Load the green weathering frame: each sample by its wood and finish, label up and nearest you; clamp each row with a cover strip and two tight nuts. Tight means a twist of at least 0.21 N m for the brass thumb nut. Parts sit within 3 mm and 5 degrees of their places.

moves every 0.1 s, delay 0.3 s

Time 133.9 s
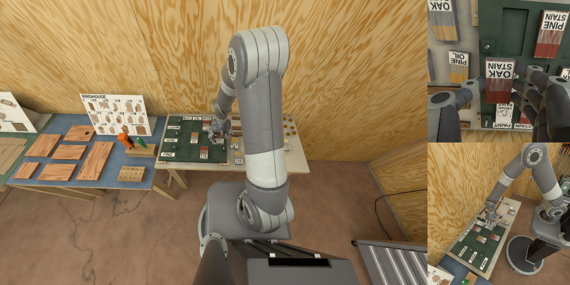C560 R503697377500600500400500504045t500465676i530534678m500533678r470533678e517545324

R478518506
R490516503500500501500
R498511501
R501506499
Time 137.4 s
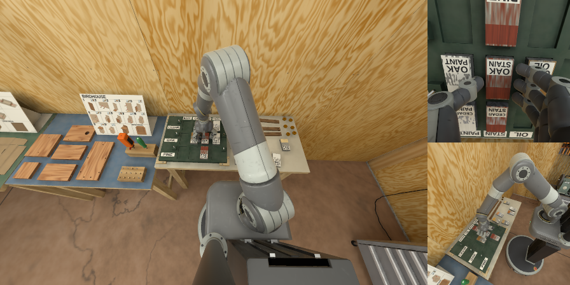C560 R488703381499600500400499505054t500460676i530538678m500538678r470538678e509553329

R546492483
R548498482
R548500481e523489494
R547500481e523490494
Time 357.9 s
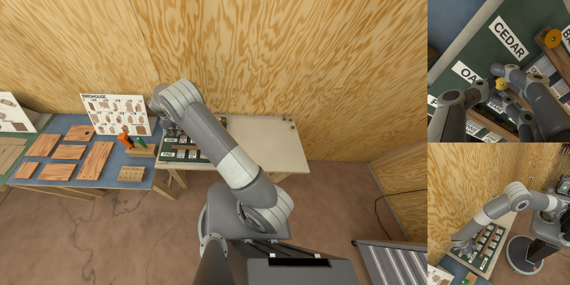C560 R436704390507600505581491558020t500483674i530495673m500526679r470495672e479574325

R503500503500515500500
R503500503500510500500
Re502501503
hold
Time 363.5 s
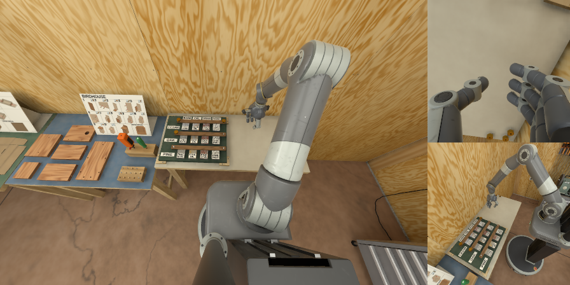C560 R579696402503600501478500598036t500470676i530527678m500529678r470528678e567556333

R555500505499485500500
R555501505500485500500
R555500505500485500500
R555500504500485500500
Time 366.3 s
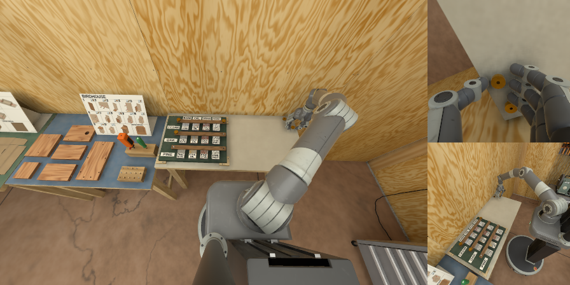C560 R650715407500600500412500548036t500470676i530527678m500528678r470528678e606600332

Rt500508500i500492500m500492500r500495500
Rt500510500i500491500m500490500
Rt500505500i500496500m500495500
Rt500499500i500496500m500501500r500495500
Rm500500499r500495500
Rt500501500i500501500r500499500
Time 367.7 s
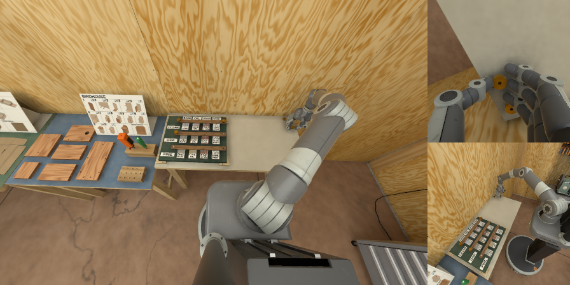C560 R650715407500600500412500548023t500478675i530517677m500524679r470519677e606600332

R500487500
R500478500
R498469499500498500500e500479493
R494460499500496500500e499472491
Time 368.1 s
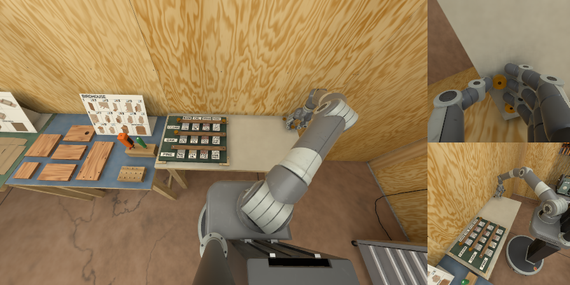C560 R650713407500600500412500548024t500477675i530518677m500524679r470519677e606598331

R483462497500493500500
R467471495500490500500t500504499
R454483493499486500500t500503499
R449492492499484500500
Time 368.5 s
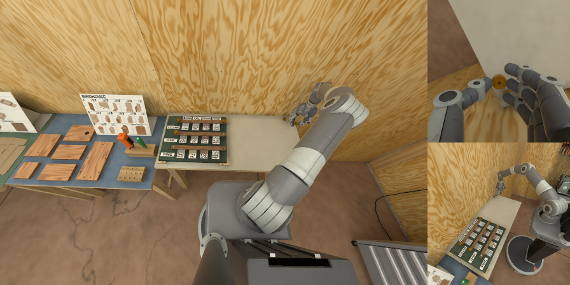C560 R647697407500600500409500542024t500477675i530518677m500524679r470519677e605585328

R448498492499481501500t500504499
R449499491500479501500t500505499i500499500m500493498r500499500
R449500491500477501500t500506499
R448500492499477501500t500507498i500498499m500492497
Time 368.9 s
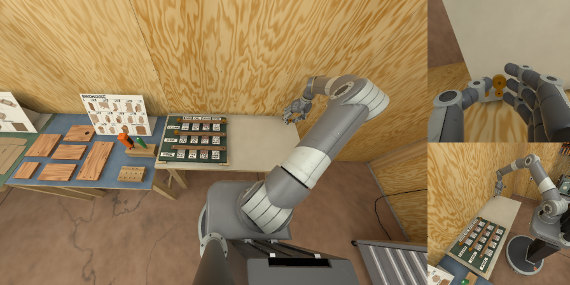C560 R628693404501600500403501523024t500477676i530518677m500524679r470519677e599571324

R448500492499477500500m500491497r500498499
R448499492500477500500t500507497i500498499
R448499491500476501500t500508497m500490497
R448500491499476501500r500499500e490492500
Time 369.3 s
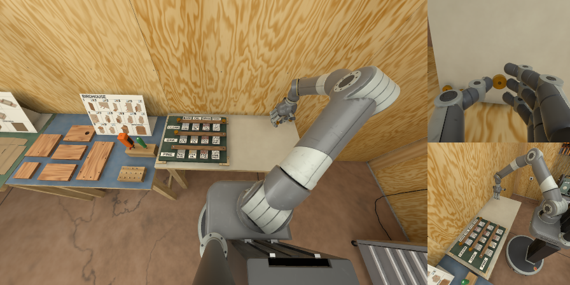C560 R605693401500600500401500488023t500478676i530517677m500524679r470519677e593563323

R449500492499477500500t500507498i500499500e489493502
R449500492500477500500
R448499492500477501500
R448500491500477501500
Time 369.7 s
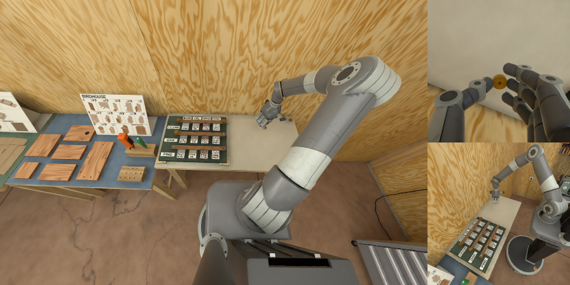C560 R582693397500600500412500453023t500478675i530516676m500524678r470517676e587558323

R448500491500477501500
R449500492500477500500
R449499492499477500500
R449500492499477500500
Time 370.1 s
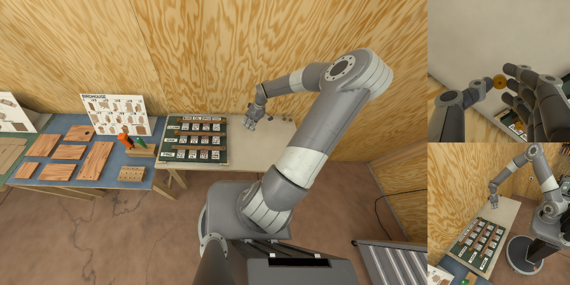C560 R556693393500600500437500422023t500478675i530515676m500524678r470517676e580555325

R450501492500478501500
R452502492500480501500
R458504493500483500500
R468507495500486500500t500506498
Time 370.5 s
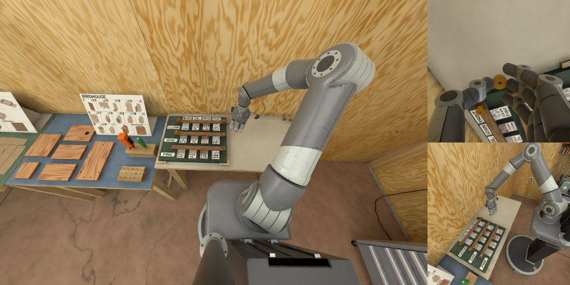C560 R537693390500600500464500407023t500478675i530515676m500524678r470517676e572555330

R480509496500489501500t500502500i500502501m500491498r500502501
R492509498500491501500m500492498
R499507500500494500500
Rm500493498
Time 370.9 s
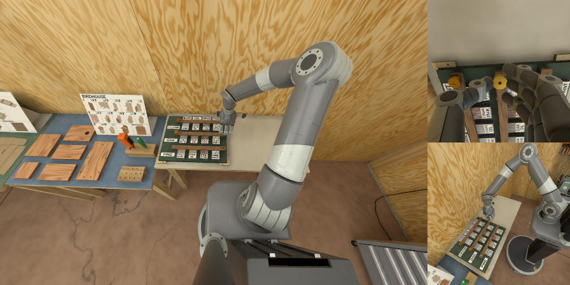C560 R520696388500600500490500401023t500478676i530515677m500524679r470517677e566557334

hold
hold
hold
hold
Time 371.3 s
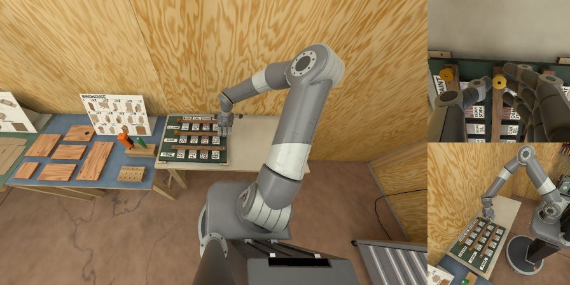C560 R519698388500600500495500400024t500477676i530517677m500523679r470518677e566559336

R499501500
R498503499
R498504499
R499504500
R500505500
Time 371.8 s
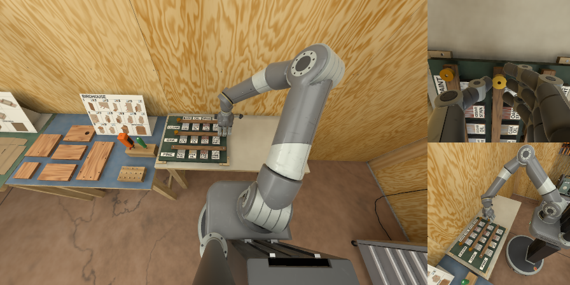C560 R519698388500600500495500400024t500477676i530517677m500523679r470519677e565559336

R500505500
R500505500
R500505500
R500504500
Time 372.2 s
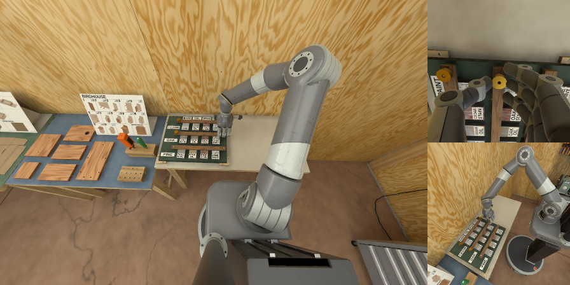C560 R518700387500600500495500400024t500477676i530517677m500523679r470519677e565560337

R500503500
R500502500t500504499m500492498
R500502500
Rt500505499i500499500r500499500
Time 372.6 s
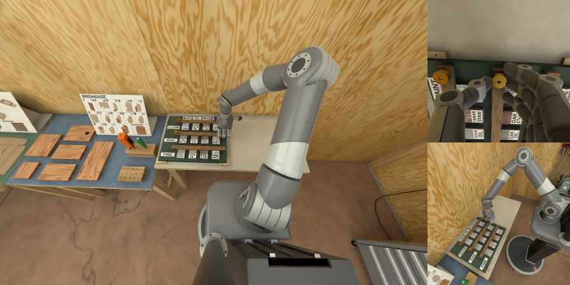C560 R518702388500600500495500400023t500477676i530517677m500523679r470519677e565561338

Rt500506498m500491497
Ri500498499r500498499
R500501500500506500500t500508497i500498499m500490497r500498499
R501501500500518500500e498500500
R501501500500532500500m500489497
R501501500500544500500i500499500r500499500
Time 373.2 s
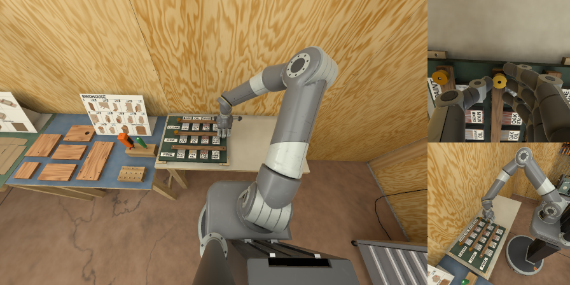C560 R518702388500600500494500400022t500478676i530516677m500523678r470517677e564561338

R501501500500550500500
R500501500500551500500
R500501499500551500500
R500501499500551500500
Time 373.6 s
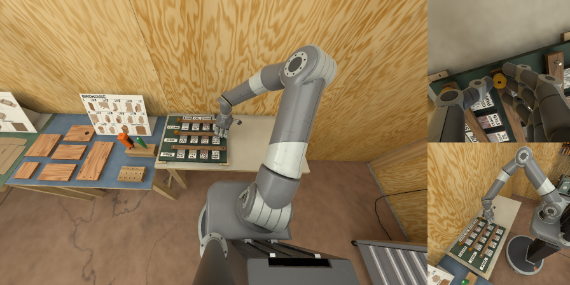C560 R518702388500600500444500417021t500478676i530514676m500523678r470516676e560559338

R500501499500552500500
R500501499500552500500
R500501499500551500500
R499501498500551500500
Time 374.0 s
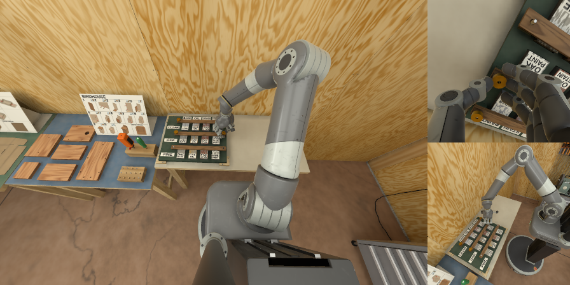C560 R519702388500600500402500481021t500478676i530514676m500522678r470516676e553556337

R499501498500551500500
R498501499500552500500e484497499
R498501499500551500500
R498501499500548500500
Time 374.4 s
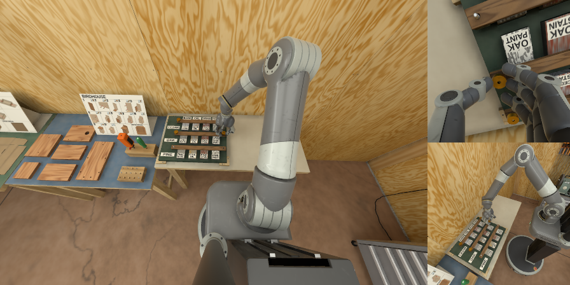C560 R519702388500600500424500565022t500478676i530514676m500523678r470516676e545553335

R498501499500542500500
R498501500500533501500
R498501500500521501500
R497501500500509500500
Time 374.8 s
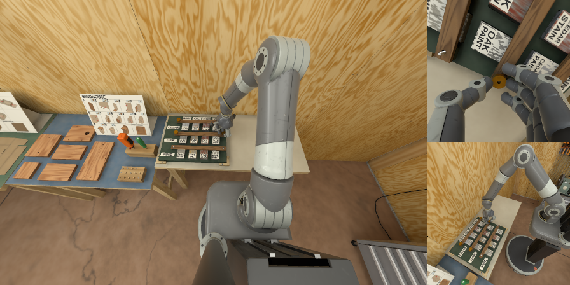C560 R520703387501600500479500598022t500478676i530514676m500522678r470516676e538552335

hold
hold
hold
R500500500500500500500
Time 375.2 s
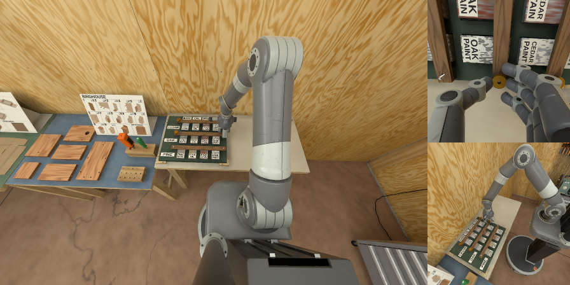C560 R519703387500600500506500600022t500478676i530514676m500522678r470516676e536552334

hold
hold
hold
R500500500500500500500
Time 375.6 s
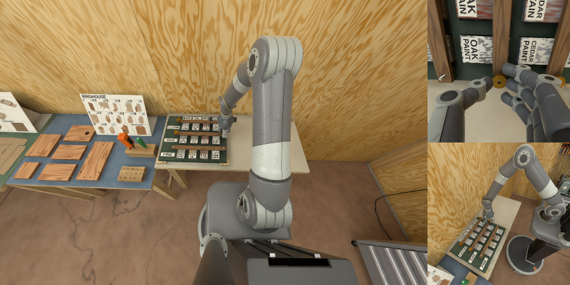C560 R520702387500600500506500600022t500478676i530514676m500523678r470516676e536551334

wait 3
Rt500506498m500493498
R498501500500499500500t500502499m500498499
R497501501t500499500i500501500m500501500r500501500
R498501501500499500500t500497500i500503500m500502500r500503500
Rt500496500i500504500m500503500r500504500
Rt500496500i500506500m500504500r500506500
Rt500493500i500510501m500504500r500508501
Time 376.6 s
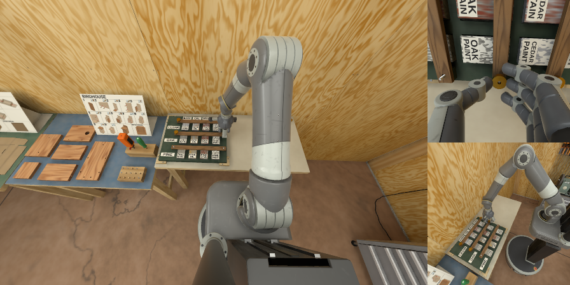C560 R519703387500600500505500600024t500476676i530514677m500524678r470516676e535552334

Rt500496500i500509501m500502500r500508501
Ri500507501r500506501
Ri500504501
R497500502r500502501
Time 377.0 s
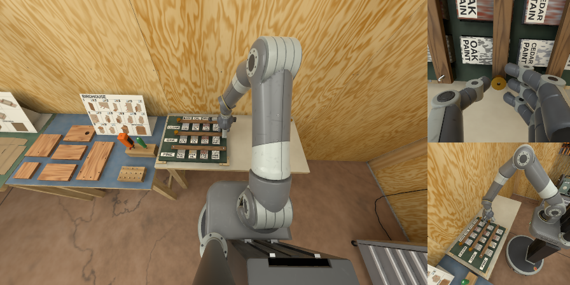C560 R519703387500600500505500600035t500470676i530524677m500528679r470524677e536552334

R485501508
R473501511
R470501500
R477500488
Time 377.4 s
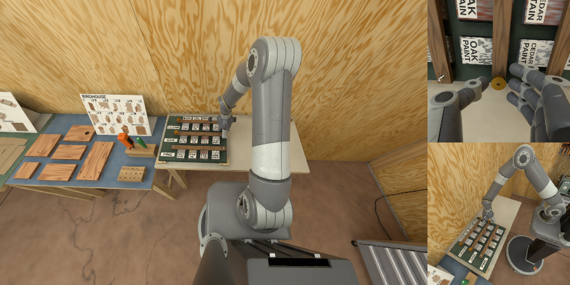C560 R516703389500600500505500600035t500470676i530527678m500528679r470528678e534553335

R497499482
R517500484
R529501491
R534501495r500495499
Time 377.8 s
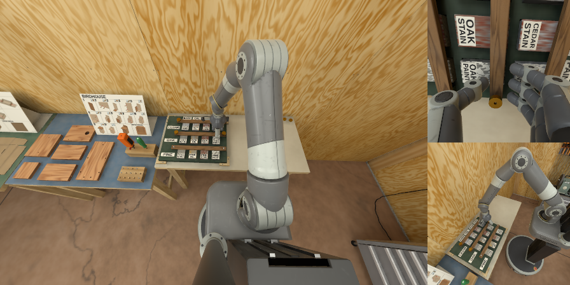C560 R507703387501600500505500600035t500470676i530527678m500528679r470528678e529552334

R535500496r500492498
R536500498r500497499
R532500504m500492498
R524500511r500501500
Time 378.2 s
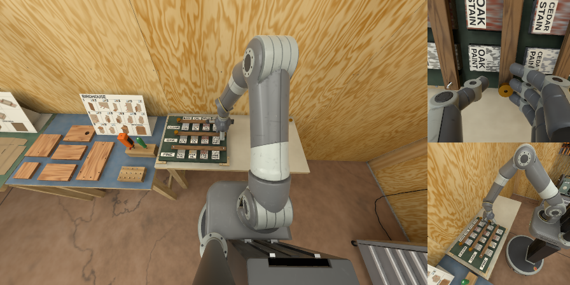C560 R519703384500600501504499600041t500470676i530527678m500534680r470529678e536550333

R503501517i500494499m500499500
R483500519i500498500
R472500513
R469500506
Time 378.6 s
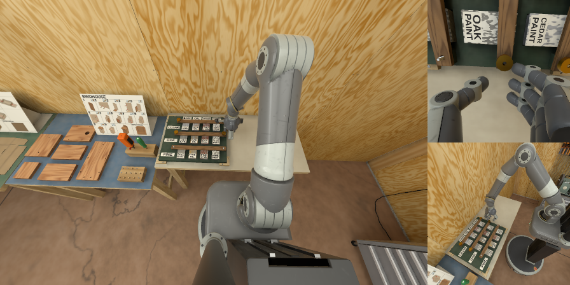C560 R529703388500600500505500600034t500470676i530528678m500527678r470528678e541552335

R468500501
R465499500t500506499
R469500493t500507498
R478500485t500503499
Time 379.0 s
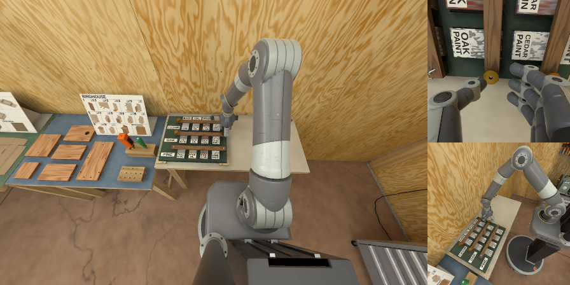C560 R518703391500600499505501600041t500464677i530528678m500528678r470528678e533554337

R497499482
R515499484
R528500491
R535501495r500496500
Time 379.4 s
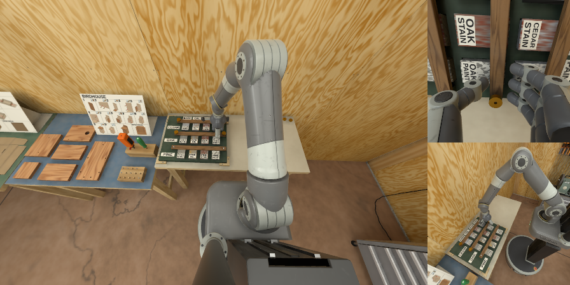C560 R508703386501600500505500600035t500470676i530528678m500528678r470528678e528552334

R536501496r500492499
R536501497r500497500
R532500504m500492498
R524500511
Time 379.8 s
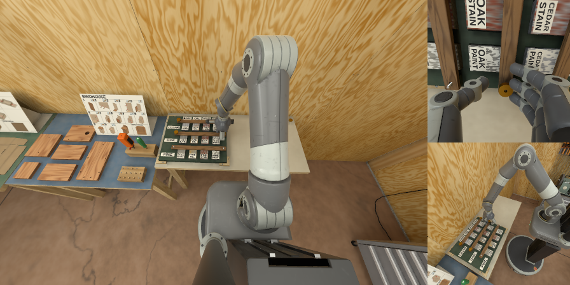C560 R519703384500600501504499600041t500470676i530528678m500534680r470530678e536550333

R503500517i500494498m500499499
R483500519i500498499
R472500513m500501500
R469500506i500501500
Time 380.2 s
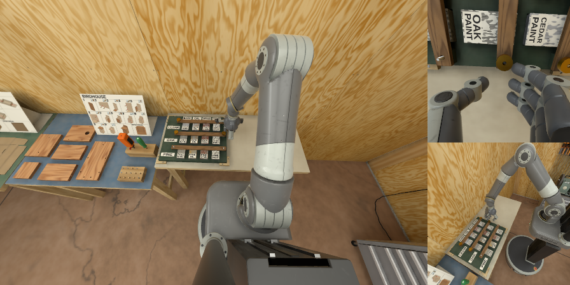C560 R530703387500600500505500600034t500470676i530529679m500527678r470528678e541552334

R468500501e486503502
R465499500e486501500
R469500494t500507499e484499497
R478500485t500503500e486496494
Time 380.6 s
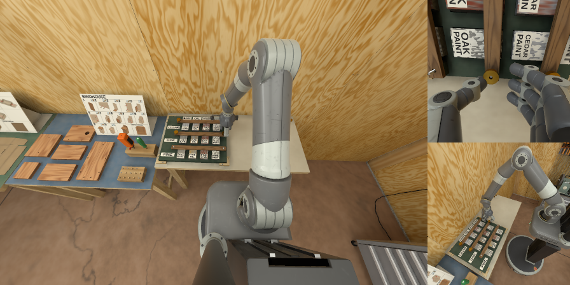C560 R516703391500600500505500600040t500465677i530528678m500528678r470528678e534554337

R497499482t500501500e497493493
R515499484e508491493
R528500490t500499500e516493496
R536501494r500496499e520496499
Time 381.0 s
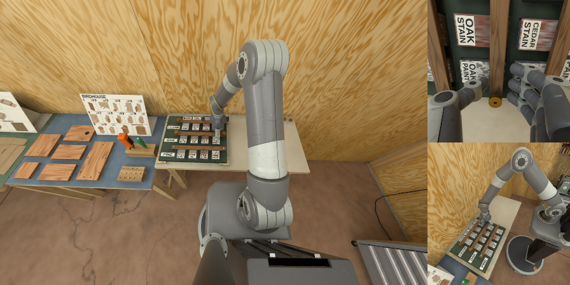C560 R507703387501600500505500600034t500470676i530528678m500528678r470528678e529552334

R536501496r500492498e522498499
R536501498m500495499r500497499e521499499
R531500504m500492499e518501501
R524500511i500495499r500501500e513504504
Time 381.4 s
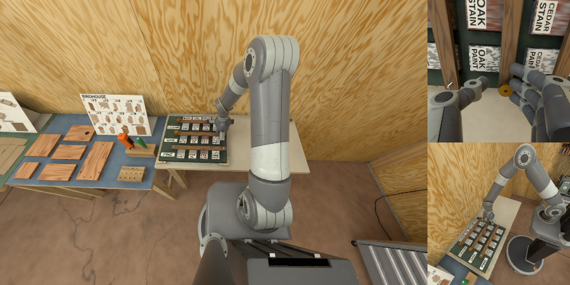C560 R521703383500600501504499600042t500470676i530528678m500535679r470528678e537550333

R503500517i500494499m500499500
R485500519i500498500
R485500512
hold
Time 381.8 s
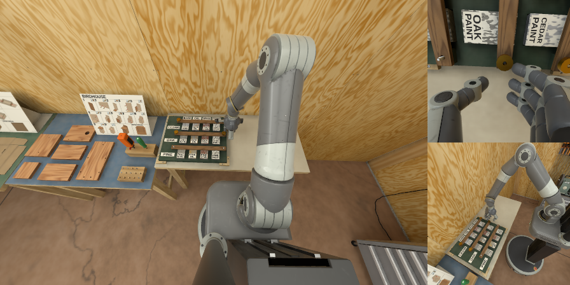C560 R530703387500600500505500600034t500470676i530529678m500527678r470528678e542552334

hold
hold
R486500502
R473500502
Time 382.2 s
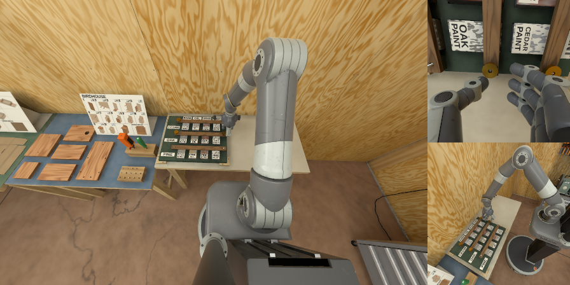C560 R526703391500600500505500600035t500470676i530528678m500528678r470528678e540553336

R468500500
R464500500t500505499
R469500494t500508499
R477500486t500504499
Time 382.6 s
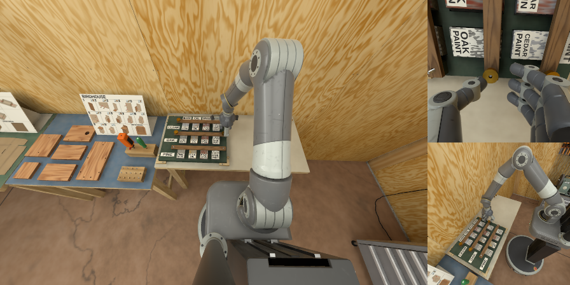C560 R519703391500600499505501600041t500464677i530528678m500528678r470528678e534554336

R499499482t500501500
R522500483
R540500490
R549500495r500495499
